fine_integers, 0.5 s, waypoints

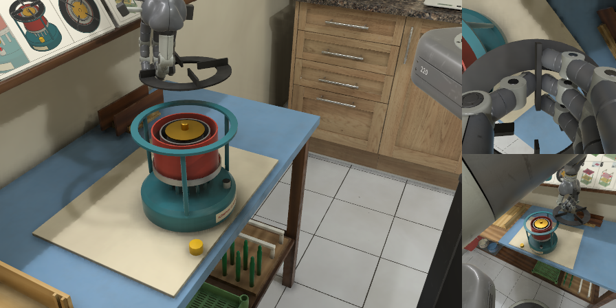R 535 -488 277, 15 -5 -99, 8 -99 6, 0, tips 0 -14 175, 30 9 177, 0 9 178, -30 10 178. Base. Camera 607 543 716, -19 -81 -56, -97 23 0
53480,-48816,27672,30782,1372,2264,0,0,-1356,17542,3034,907,17717,0,935,17785,-3034,980,17810,0,0,0

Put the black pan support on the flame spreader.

55969,-34898,27847,30646,1073,1900,56,0,1343,16005,3034,-445,17146,0,-491,17085,-3034,-566,17087,4,-2,2
